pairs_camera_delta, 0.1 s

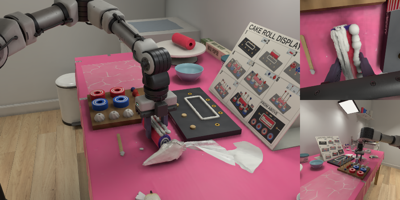R 18 96 887, 1 89 46, 92 -19 34, 38. Base. Camera 1280, -1 -89 -46

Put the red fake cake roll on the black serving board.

position x=+1 y=-31 z=-14 rotation rx=+0.0 ry=+0.7 rz=+0.4 grip=-2 | base forward=+0 left=+0 turn_left=+0.0
